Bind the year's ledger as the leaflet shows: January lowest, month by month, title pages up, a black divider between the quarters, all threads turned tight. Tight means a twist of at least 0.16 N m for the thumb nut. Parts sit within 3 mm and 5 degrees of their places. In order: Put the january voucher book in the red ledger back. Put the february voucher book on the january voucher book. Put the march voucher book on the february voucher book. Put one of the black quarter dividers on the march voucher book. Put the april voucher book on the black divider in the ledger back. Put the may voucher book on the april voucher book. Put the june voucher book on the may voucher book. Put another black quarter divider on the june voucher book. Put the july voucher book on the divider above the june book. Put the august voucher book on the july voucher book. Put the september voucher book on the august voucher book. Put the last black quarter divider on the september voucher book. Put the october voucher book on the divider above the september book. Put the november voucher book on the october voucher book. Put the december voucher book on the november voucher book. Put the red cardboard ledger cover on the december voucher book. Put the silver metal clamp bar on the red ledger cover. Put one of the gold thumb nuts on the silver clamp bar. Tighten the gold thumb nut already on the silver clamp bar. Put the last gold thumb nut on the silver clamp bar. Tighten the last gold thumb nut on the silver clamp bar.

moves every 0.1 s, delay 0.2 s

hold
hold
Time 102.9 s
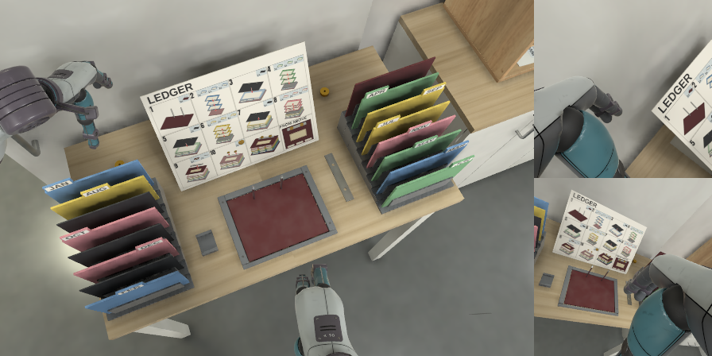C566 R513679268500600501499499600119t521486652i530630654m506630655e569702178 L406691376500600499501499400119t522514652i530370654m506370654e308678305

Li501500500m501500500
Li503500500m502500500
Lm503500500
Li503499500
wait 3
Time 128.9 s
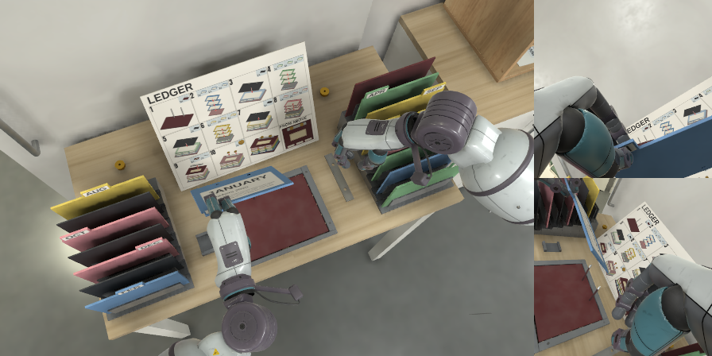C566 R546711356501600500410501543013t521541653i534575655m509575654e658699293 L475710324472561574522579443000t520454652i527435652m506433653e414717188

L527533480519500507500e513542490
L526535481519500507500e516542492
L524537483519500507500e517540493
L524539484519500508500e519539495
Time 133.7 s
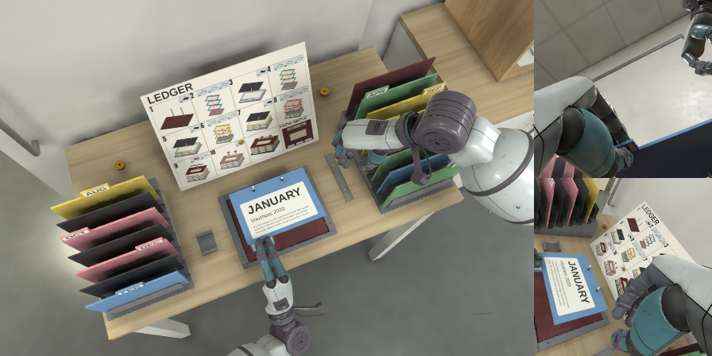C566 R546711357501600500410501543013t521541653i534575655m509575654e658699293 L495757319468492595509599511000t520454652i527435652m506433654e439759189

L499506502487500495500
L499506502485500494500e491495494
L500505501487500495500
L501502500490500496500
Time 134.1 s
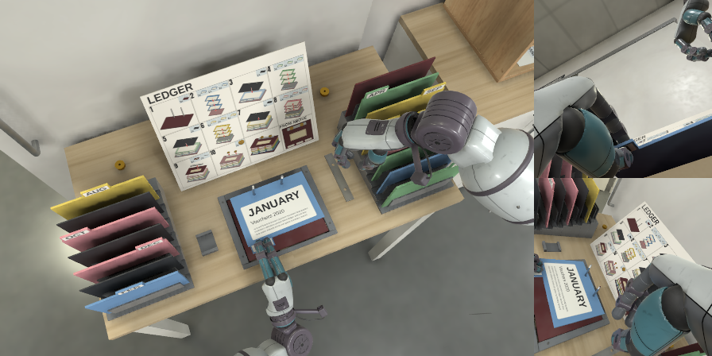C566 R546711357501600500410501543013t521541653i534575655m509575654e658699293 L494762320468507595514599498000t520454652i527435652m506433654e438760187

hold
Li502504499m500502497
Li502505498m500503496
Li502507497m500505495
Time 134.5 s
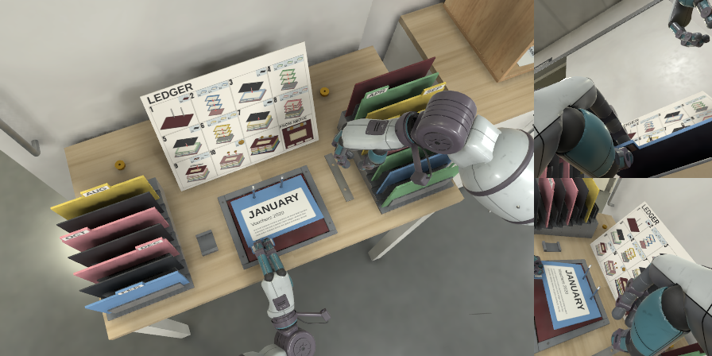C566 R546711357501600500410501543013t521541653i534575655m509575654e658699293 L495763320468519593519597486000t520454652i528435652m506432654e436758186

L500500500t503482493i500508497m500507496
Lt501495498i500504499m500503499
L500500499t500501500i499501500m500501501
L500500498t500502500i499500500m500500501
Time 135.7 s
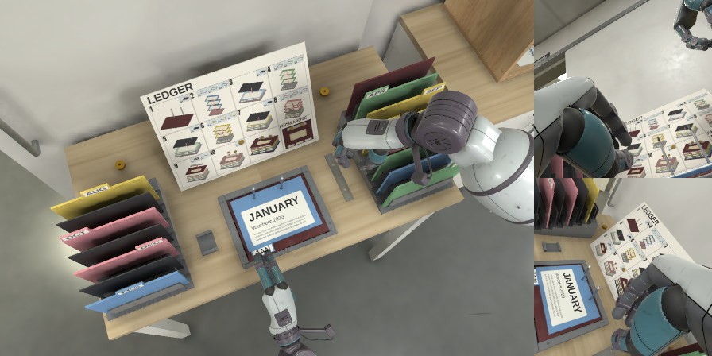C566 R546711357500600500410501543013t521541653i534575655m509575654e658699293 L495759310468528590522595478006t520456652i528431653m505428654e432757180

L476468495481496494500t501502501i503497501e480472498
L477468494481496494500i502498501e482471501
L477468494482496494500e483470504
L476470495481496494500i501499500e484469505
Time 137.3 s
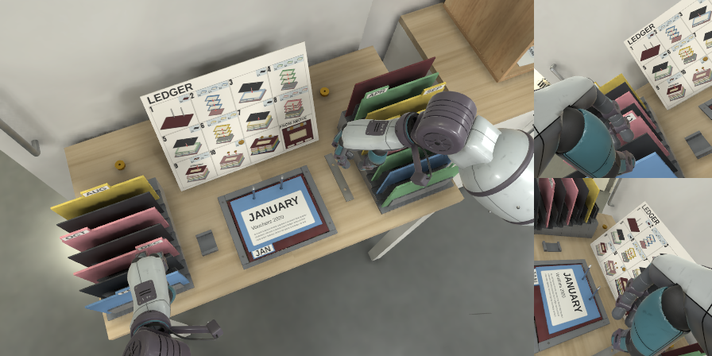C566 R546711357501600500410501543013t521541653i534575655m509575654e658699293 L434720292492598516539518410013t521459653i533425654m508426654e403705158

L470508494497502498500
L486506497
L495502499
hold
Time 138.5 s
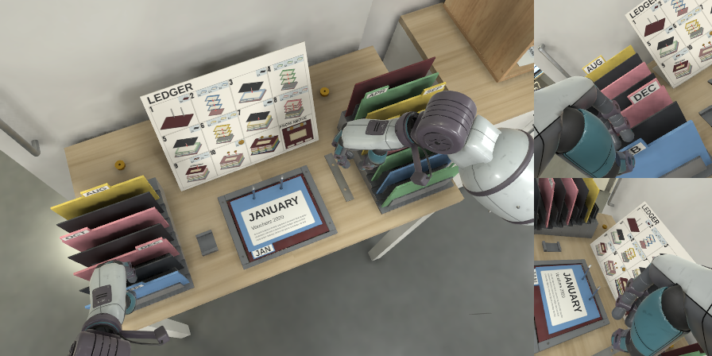C566 R546711357501600500410501543013t521541653i534575655m509575654e658699293 L421730289495599512537513408013t521459653i533425654m509426654e402704150

L500502500
hold
hold
Lt502489498i496512497m497509498
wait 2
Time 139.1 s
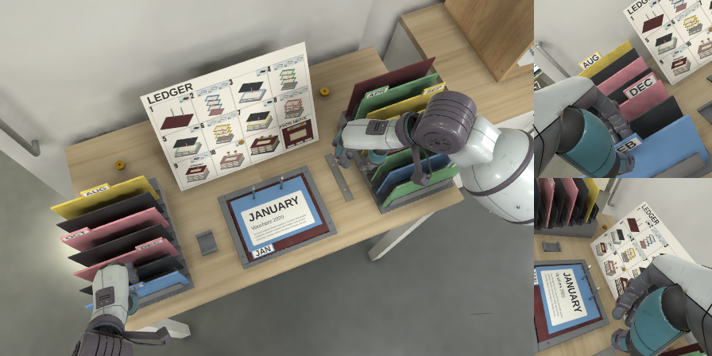C566 R546711357501600500410501543013t521541653i534575655m509575654e658699293 L421732289495599512537513408013t521459653i533425654m509426654e402705149

Lt501489498i499509497m499504499
Lt502483496i499512495m499506498
Lt502480495i499515493m499507497
Lt503477493i500517492m500509496
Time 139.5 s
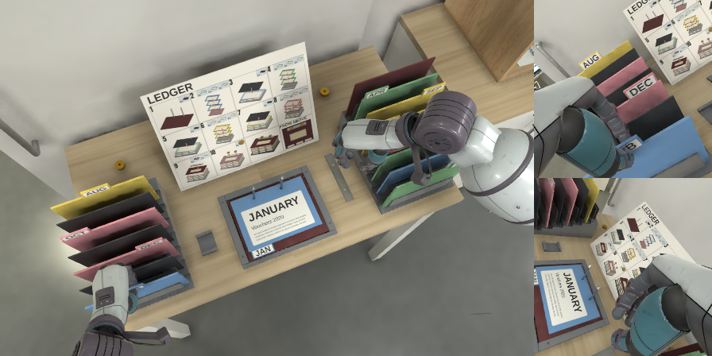C566 R546711357501600500410501543013t521541653i534575655m509575654e658699293 L421732289495599512537513408001t522454653i530433653m506432653e402705149

L499501500t504472490m501511495
Lt505469487m502512494
hold
hold
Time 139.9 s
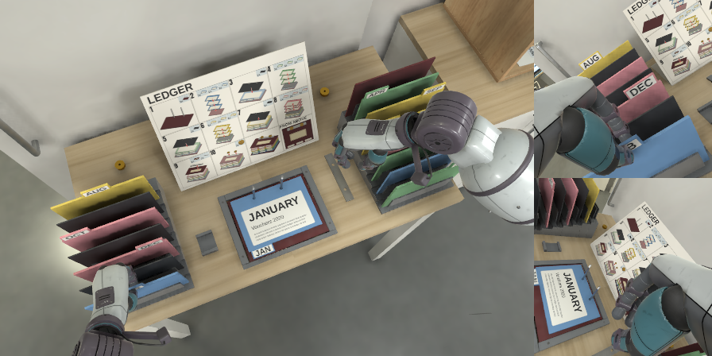C566 R546711357501600500410501543013t521541653i534575655m509575654e658699293 L421732289495599512537513408000t522452654i532433653m504433654e402705149

L500490501
L501476501t499492496i497509497m501503498
L505459502t499488493i497513494m502504496
L512452504t500485492i497517492m502506495e500488519
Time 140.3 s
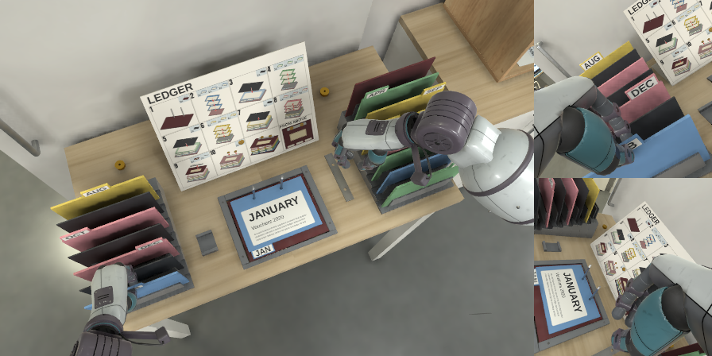C566 R546711357501600500410501543013t521541653i534575655m509575654e658699293 L421728289495599512537512408000t522453654i532433653m505433654e402704150

L528460510t501480490i498517492m502507495e502492529
L544476517t503473489i499517491m500508496e506498541
L553487521t504473490i501517491m499508497e509503547
L554488522e511502548
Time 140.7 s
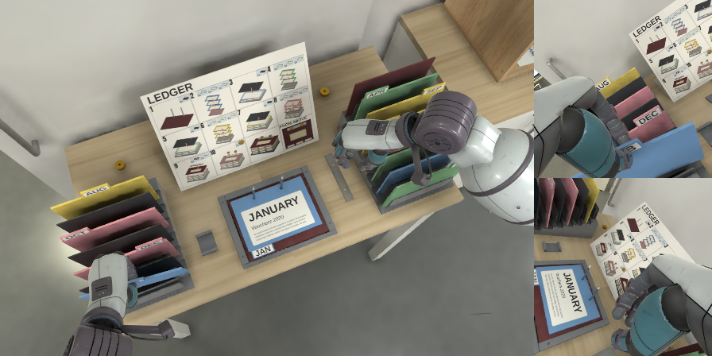C566 R546711356501600500410501543013t521541653i534575655m509575654e658699293 L432713293495599512537513408000t519455652i527436652m508434651e403702161

L554488520e513501548
L554487520e516500550
L554488520i501502500m500501501e518499550
L555490519501500500500i501503500e520498548
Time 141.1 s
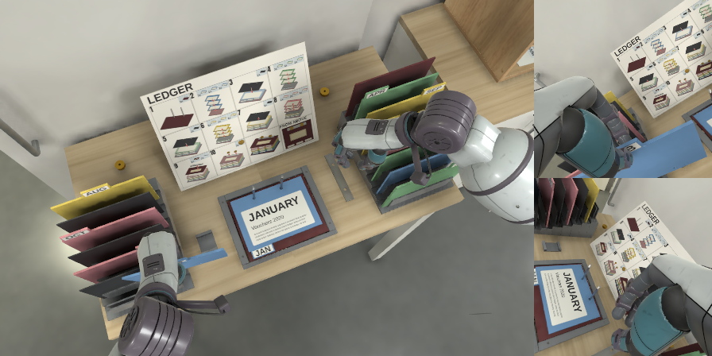C566 R546711357501600500410501543013t521541653i534575655m509575654e658699293 L454708302495599512537513408000t520455652i529436652m506434652e408702182

L553493515506500502500i501505499m500502501e518501538
L550497510511501504500i500512495m500507498e514506525
L539504502515501506500i498518493m500511495e508512511
L528507496518501506500i498518492m500515491e503517498
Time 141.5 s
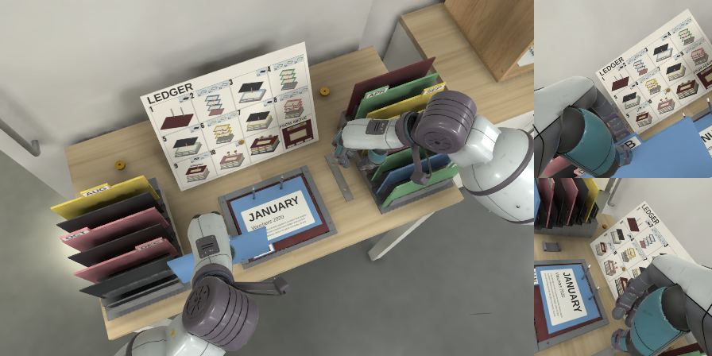C566 R546711357501600500410501543013t521541653i534575655m509575654e658699293 L473705308493598517537518409000t521450652i531431655m506430655e414702195

L522511492518501506500e499520491
L521510493519501507500e499518491
L521513494519501507500
L521514495518501507500
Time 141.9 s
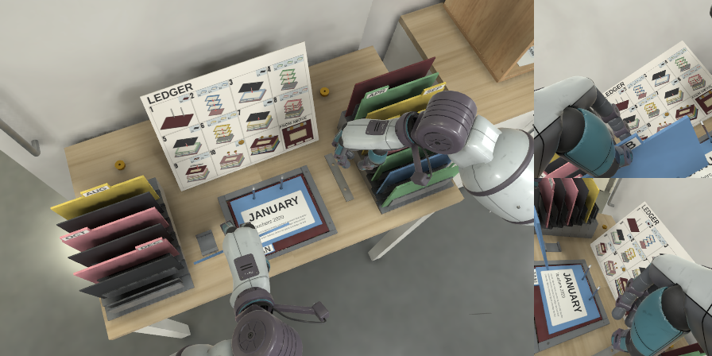C566 R545711356501600500410501543013t521541653i534575655m509575654e658699293 L486708308483589543532546417000t521452652i531432654m504433653e416710196

L520516496518501507500
L519517497519501507500
L518520499519501507500e508530495
L518522500519501507500e509529495
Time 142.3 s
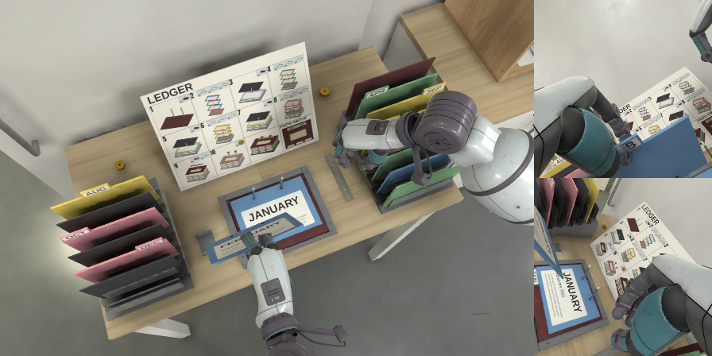C566 R546711357501600500410501543013t521541653i534575655m509575654e658699293 L494713307476572565525569432000t522452652i531432654m503433653e418721194

L518524502519501508500e511531495
L517526503519501508500e513531495
L516529504518500507500e515532497
L516530505518500507500e516531499
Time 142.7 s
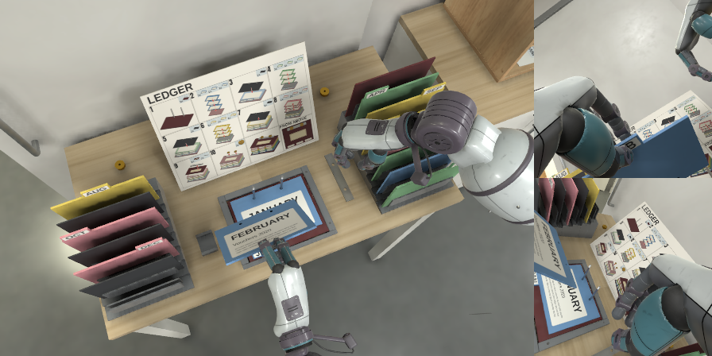C566 R546711357501600500410501543013t521541653i534575655m509575654e658699293 L501721309470550581515587453000t522452652i531432654m503433653e422733193

L515531507519500508500e517529500
L515532507519501508500e518526502
L515532507519501508500e520524504
L515531507518501507500e521522508
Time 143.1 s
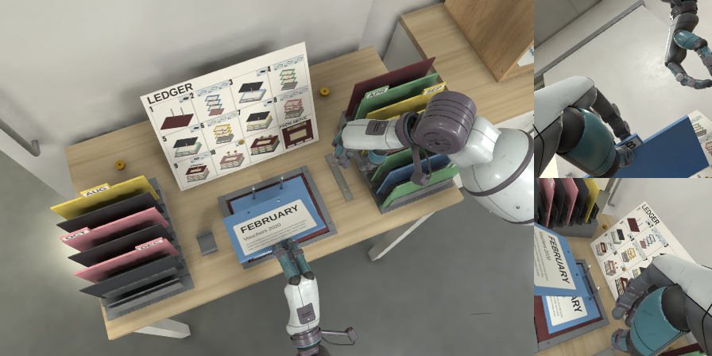C566 R546711357501600500410501543013t521541653i534575655m509575654e658699293 L507733311466524591505597477000t522452652i531432654m503433653e429745193

L512524506514500506500e518516508
L508517504510500504500e513511507
L504507502
L501503501502500501500
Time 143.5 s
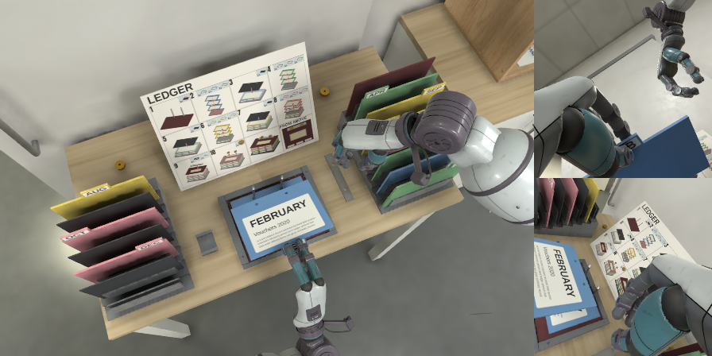C566 R546711357501600500410501543013t521541653i534575655m509575654e658699293 L513742314466502594497600497000t522452652i531432654m503433653e436752196

L500499500
hold
hold
hold
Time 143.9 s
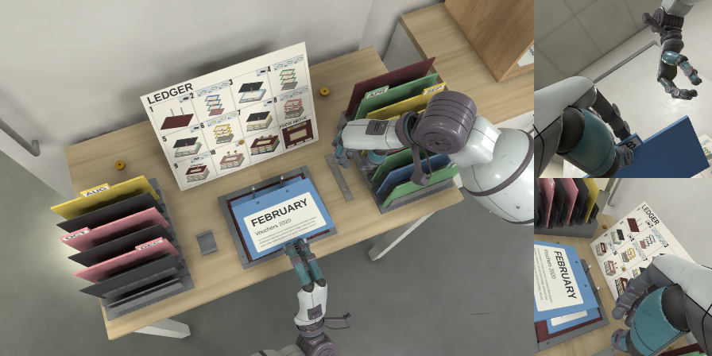C566 R546711357501600500410501543013t521541653i534575655m509575654e658699293 L513743314466500594496600499000t522452652i531432654m503433653e437752196

L499501504502501501500
L498502510505501502500
L495503517506501502500
L493503522505501501500
L492502522503501501500e504496511
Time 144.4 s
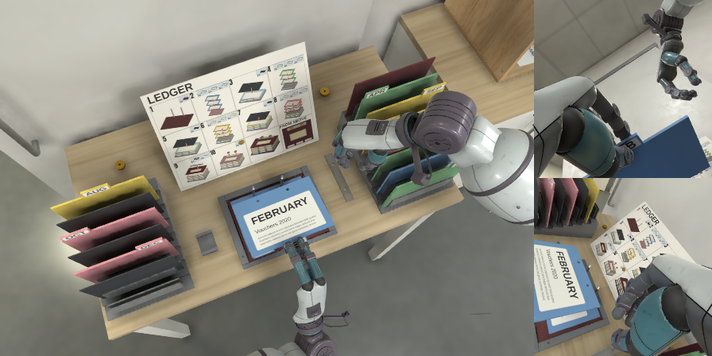C566 R546711356501600500410501543013t521541653i534575655m509575654e658699293 L512743316467495594494600503000t522452652i531432654m503433653e438753198

L494502517e503495509
L497504509e502498505
L499507502
L500509499
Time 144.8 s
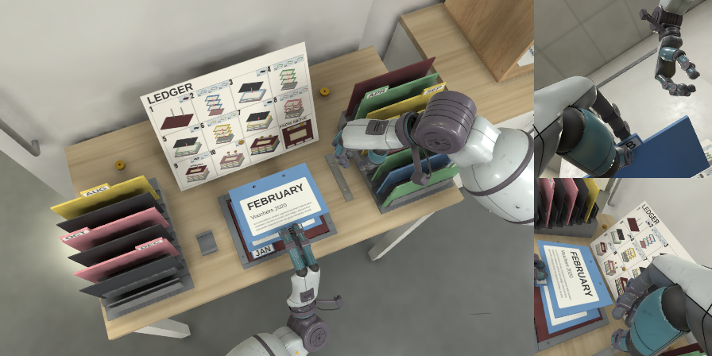C566 R546711357501600500410501543013t521541653i534575655m509575654e658699293 L510744325468491594493600507000t522452652i531432654m503433653e440751201

L500509500
L500510500
L500510500
L500509500
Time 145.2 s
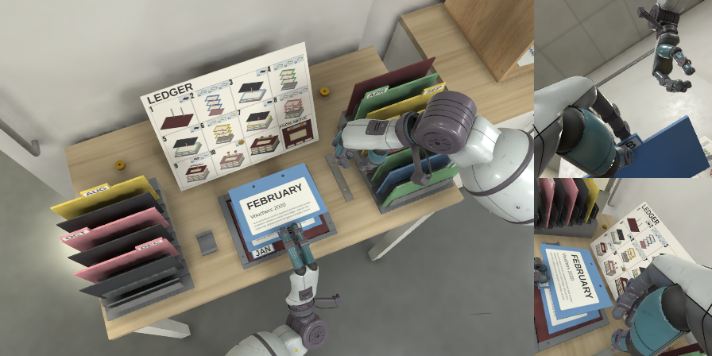C566 R546711357501600500410501543013t521541653i534575655m509575654e658699293 L510748325468492594493600506000t522452652i531432654m503433653e441753201

L500508500
hold
L500502500
hold
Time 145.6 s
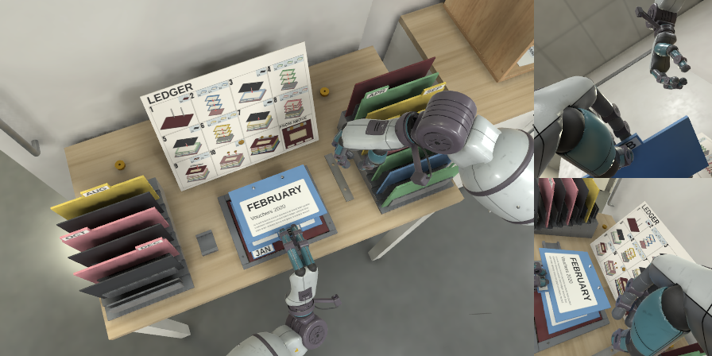C566 R546711357501600500410501543013t521541653i534575655m509575654e658699293 L510751325468492594493600506000t522452652i531432654m503433653e442754201

hold
R510501503501503501500 L500506500
R522501506501507501500 L500513500e505503501
R537502509501512501500 L501518500e506505501
R546501511502516502500 L501517500500499499500e506505501
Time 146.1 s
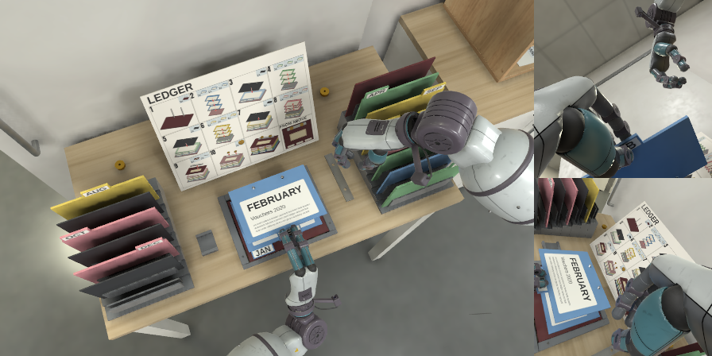C566 R548712358500600501411500546013t521541653i534575655m509575654e662699291 L509753325468492594493600506000t522452652i531432654m503433653e443755200

R552503512503518502500 L500516501495499498500
R553502512503519502500 L500510502491500496500
R553502512503519502500 L499507502487500495500
R553503513502518502500e536497477 L499507501485500494500
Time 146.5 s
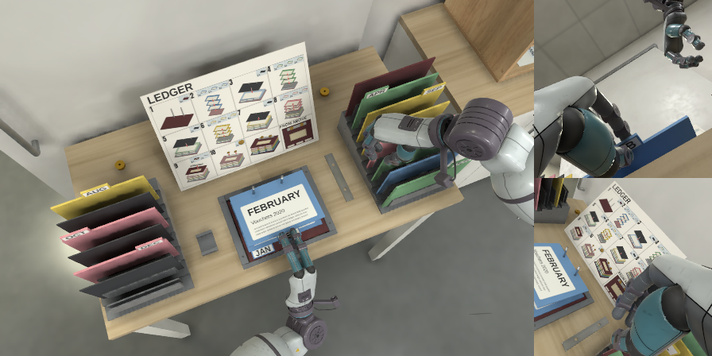C566 R567712362498600504424496565013t521541653i534575655m509575654e678700284 L509760325467497594495600502000t522452652i531432654m503433653e444757200

R554502514502518502500e534494477 L500504500487500495500
R554503514502517502500e533494476 L501503499491500497500
R554503513503517502500 L501501499495500499500i498509496m503502499
R551503513503515501500 Li497511495m503503499
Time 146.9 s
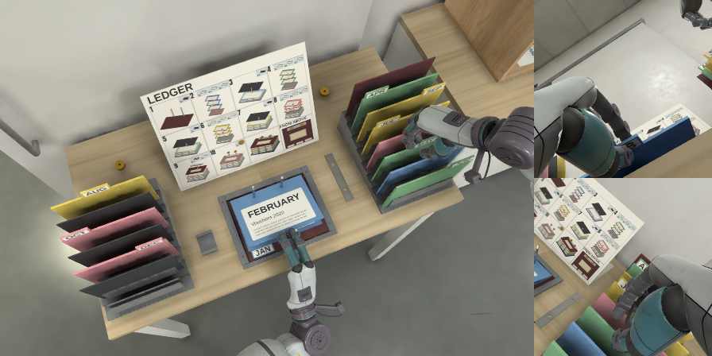C566 R586713367496600507441492581013t521541653i534575655m509575654e689698277 L509763325467515593502599485000t522452652i531433654m503433653e442757197

R541502510502512501500 Li498514493m503504498
R528502507501508500500 Li499518492m502507497
R514501503501504500500 Lm501510496
Lm500512494
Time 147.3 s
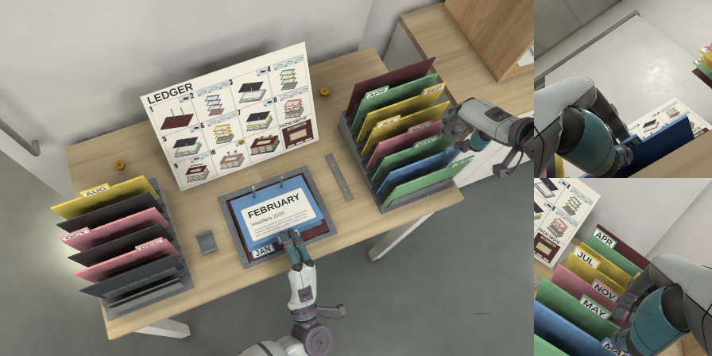C566 R608714373495599511461488591013t521541653i534575655m509575654e701697267 L509764325467519593503598481000t521451652i529432653m507432653e441756197

R500500500
hold
R500501500 Lt503482493i501505498m499502499
R499507499500501500500 Lt501494498i501502500m500501500
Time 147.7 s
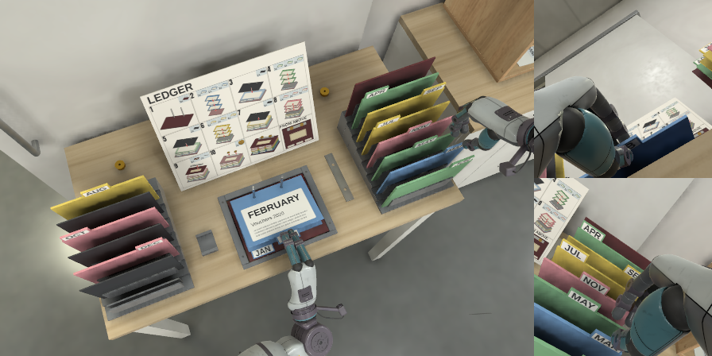C566 R610714374495599512463487592013t521541653i534575655m509575654e701697267 L509764325467519593503598481000t521452652i528433653m507433653e441756197

R499514499 L500500499t500501500i499500500m501500500
R499520499 L500500498i499501499m501500499
R500520500 L501500497t500501500i499500499m500500499
R500517500 L504499490i500499500m500499500
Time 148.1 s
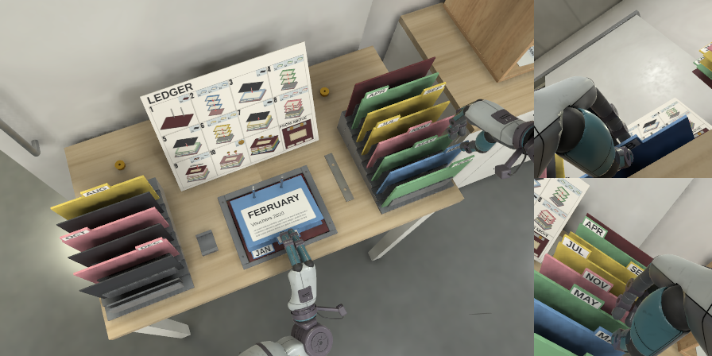C566 R610719374496599512464487592013t521541653i534575655m509575654e702698266 L509764325467519593503598481003t521454652i528431654m507432654e441756197

R500515499 L506498482500500499500t500501499i500497500m500498500e497501493
R500512499 L505493477497499498500i500498500e493499491
R500510500 L501486478494498497500i500499500e490496490
R501507500 L493477485490497495500t500502500i501499500m500498500e488492491
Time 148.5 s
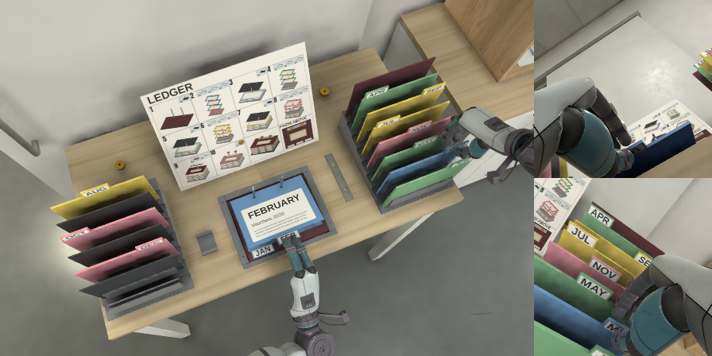C566 R610726373496599512464487592013t521541653i534575655m509575654e702700265 L511763319467521592505598479005t521455652i528429653m507430653e440757194

L487469492486495493500t501502501i503498501m501497501e487487496
L484464495484495492500t501502501m502497501e487484500
R500500500 L484465495484495491500t501502501i503498501m502497501e488483504
L483465495484495491500i503498501e490482507
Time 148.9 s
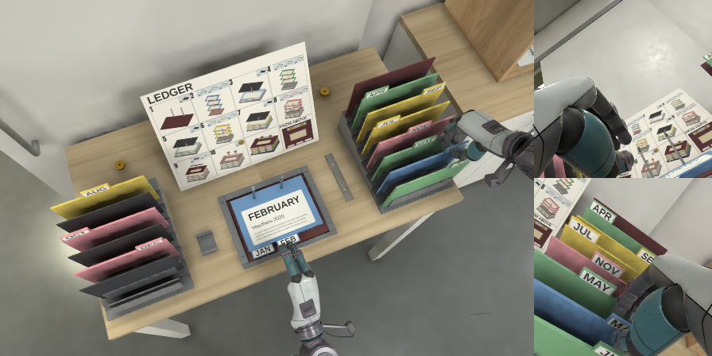C566 R610727373496599512464487592013t521541653i534575655m509575654e703700264 L507752314465540585515592463010t521458652i530427654m508427654e434752192

L484465496484495492500e492481510
L484465496484495492500e494480512
L483465496484495492500e495478514
L482466497483496492500e493475514
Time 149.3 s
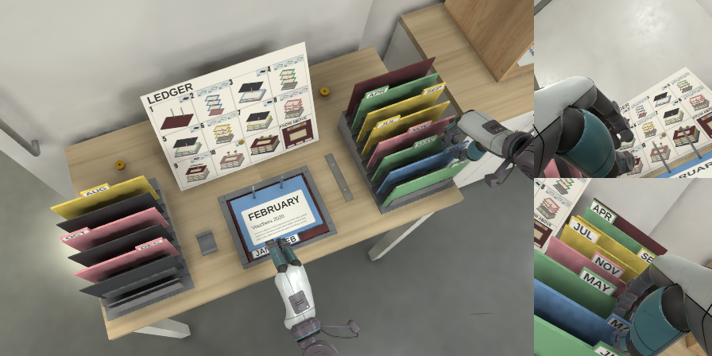C566 R610727373496599512464487592013t521541653i534575655m509575654e703700264 L500739311466562571529578445013t521459653i533425655m509425654e430744195

L481467498482498493500e492473514
L479469500482501494500e490471510
L478472502483503495500e488471505
L477475505484506496500e486471499
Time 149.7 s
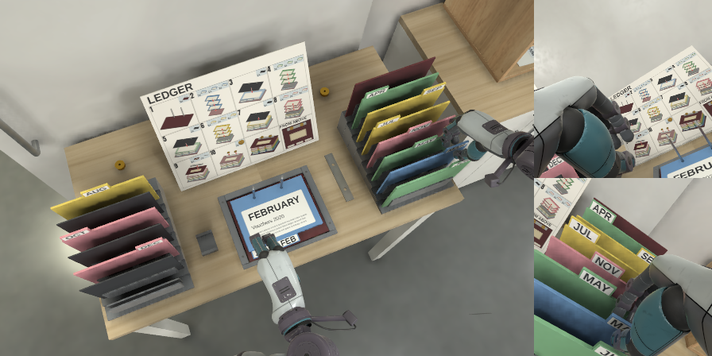C566 R610727373496599512464487592013t521541653i534575655m509575654e703700265 L493726310472581552538559429013t521459653i533425655m509425654e427734200

L478479507484510496500
L479484508486513497500
L480488509488514498500
L481492511490515498500
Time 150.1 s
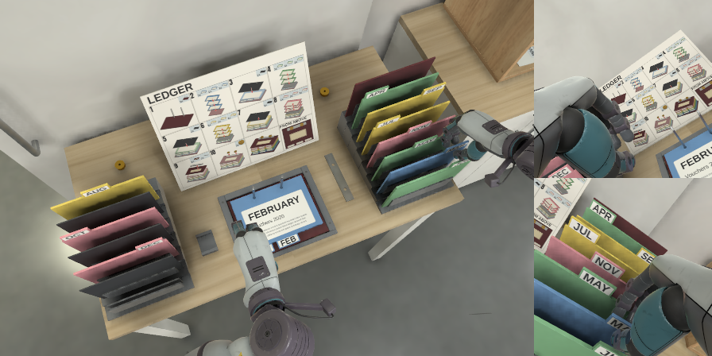C566 R610727373496599512464487592013t521541653i534575655m509575654e703700264 L484718311482592535531539413013t521459653i533425655m509425654e421722198

L481494512491516498500
L482496512491517499500
L481496512491517499500
L482497512491517499500
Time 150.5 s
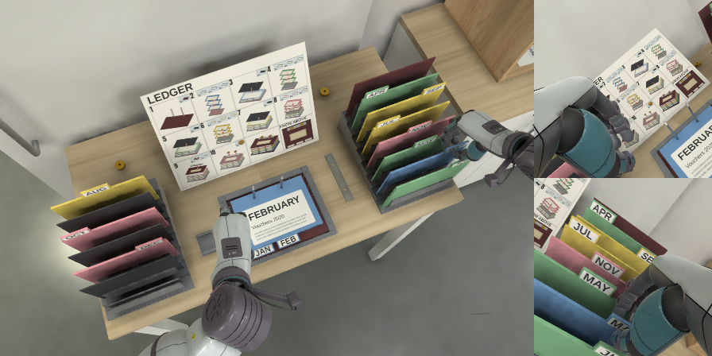C566 R610727373496599512464487592013t521541653i534575655m509575654e703700264 L478715315490596526514527405013t521459653i533425655m509425654e418718196

L482496512491516498500
L482496512491516498500e499486506
L482496512491516499500
L482496512491516499500
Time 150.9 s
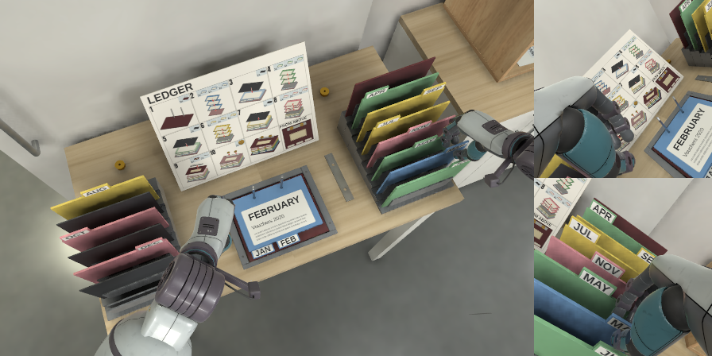C566 R610727373496599512464487592013t521541653i534575655m509575654e703700264 L470713319497599513488513402013t521459653i533425655m509425654e416711196

L484495512492515499500
L487497509494512499500
L491497506496508499500
L495499503497504500500
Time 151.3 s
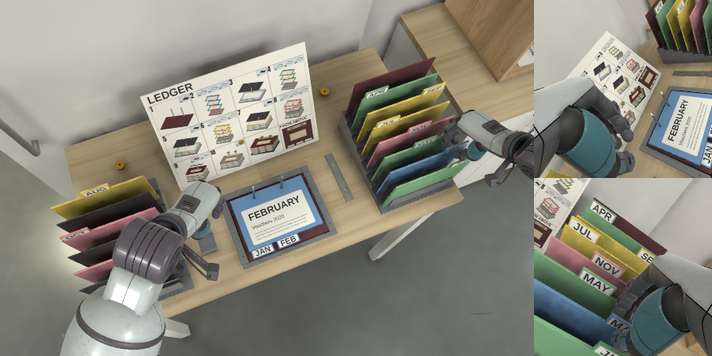C566 R610727374496599512464487592013t521541653i534575655m509575654e703700265 L463711323500600502467502406013t521459653i533425655m509425654e418706202

hold
hold
hold
Rt502511498i496491498m497491498
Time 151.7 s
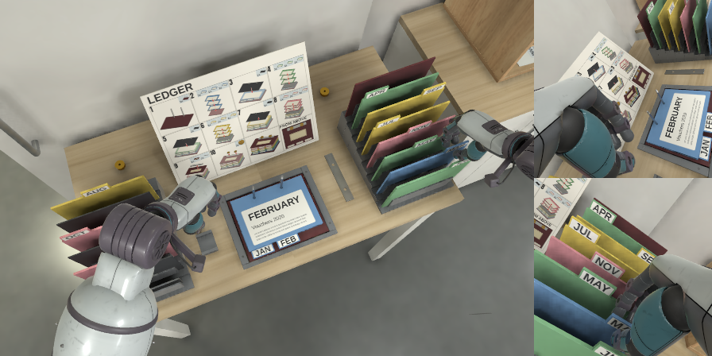C566 R610727373496599512464487592013t521541653i534575655m509575654e703700265 L462711324500600499464500407013t521459653i533425655m509425654e419705204

Ri496488497
hold
Rt501509499i498490497m499494499
Rt502514498i499486495m500492498
Rt503520495i499484493m501490496
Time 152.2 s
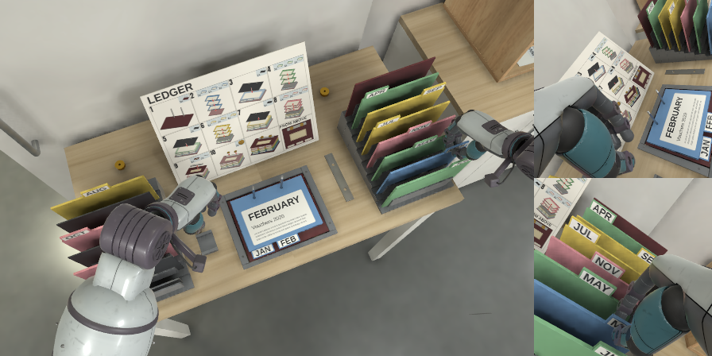C566 R610727373496599512464487592001t522546653i530568653m506568653e703700265 L462711324500600500464500407013t521459653i533425655m509425654e419705204

Rt504525492i500482492m501489495
Rt505529488m501489493
Rt504529488
hold
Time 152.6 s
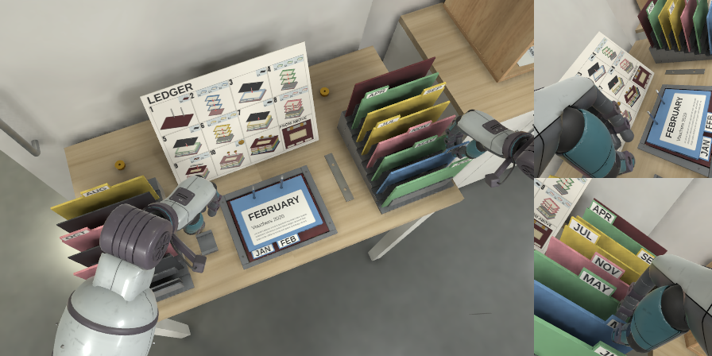C566 R610727373496599512464487592000t522547654i531566653m505567654e703700265 L462711324500600500464500407013t521459653i533425655m509425654e419705204

hold
R499489500
R499476500e498493503
R495460499e496488506
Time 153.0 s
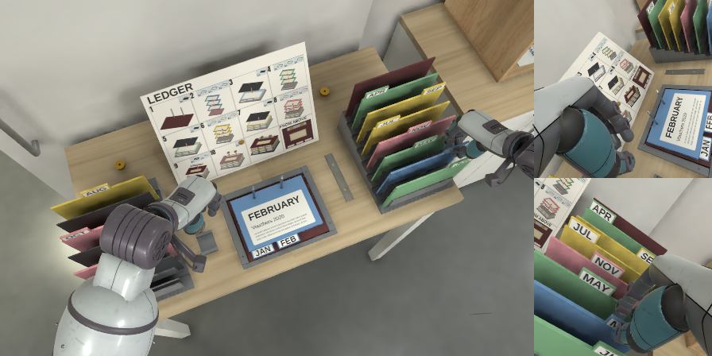C566 R610726373496599512464488592000t523547654i532566654m505567653e702700265 L462711324500600500464500407013t521459653i533425655m509425654e419705204

R488453496
R471463489501500500500
R455478484
R446491480
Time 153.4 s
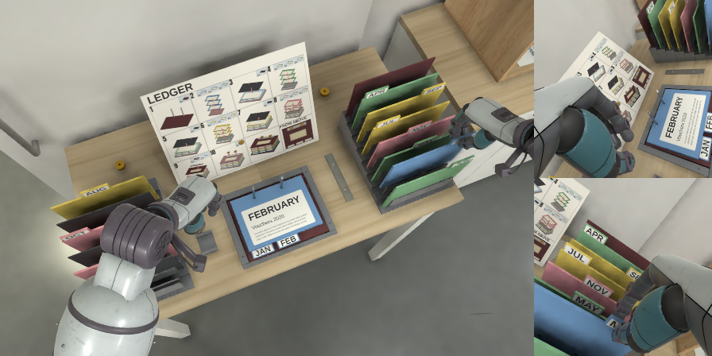C566 R607711372495599512464487592000t522547654i532566654m505567653e700697267 L462711324500600499464500407013t521459653i533425655m509425654e419705204

R444492480e473501522
R445493479e471500522
R445493478e469501522
R445493478500500501500e467501522
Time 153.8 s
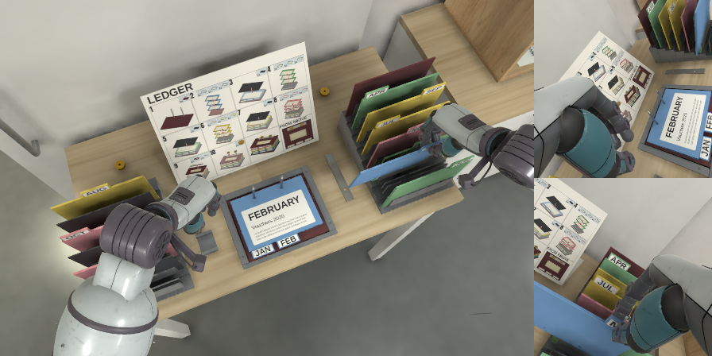C566 R582706363496599513464487592000t523547654i532566654m505567653e688697278 L462711324500600499464500407013t521459653i533425655m509425654e419705204

R446495477501500501500e468501520
R452497474506500503500
R459500471512500505500
R472505471516499507500
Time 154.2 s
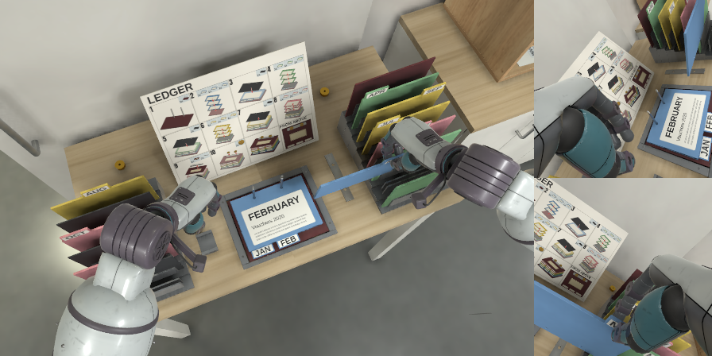C566 R561704353494599516465483592000t523547654i532566654m505567653e675698286 L462711324500600499464500407013t521459653i533425655m509425654e419705204

R484507474517499507500
R490510476518499508500
R491511477518499508500e514518488
R490512477518499508500e512520488
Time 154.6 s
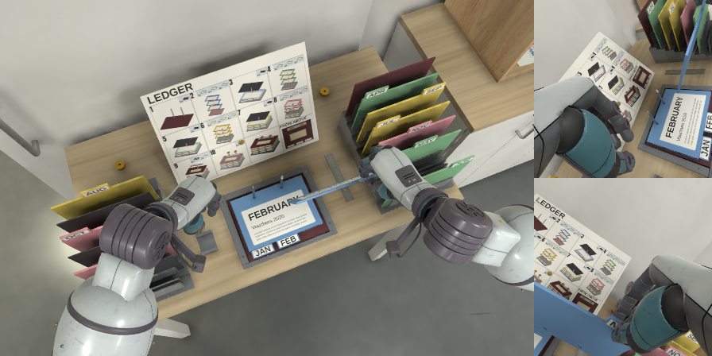C566 R551707343485591539467458585000t523547654i532566654m505567653e677705283 L462711324500600500464500407013t521459653i533425655m509425654e419705204

R489513477518499508500e507523489
R489515478518499508500e504527489
R489517480518500507500e501531490
R489519482519500507500e498533489
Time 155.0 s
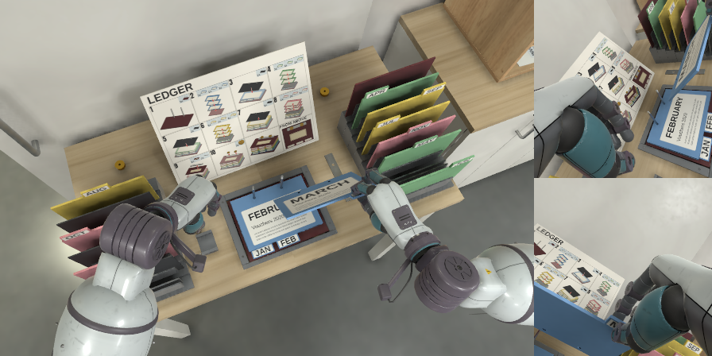C566 R547710336476578558471437573000t523547654i532566654m505567653e680711280 L462711324500600500464500407013t521459653i533425655m509425654e419705204

R487521483519499508500e496535488
R487524484519499508500e494538487
R487525485519500507500e491539487
R486527487519500507500e489539487
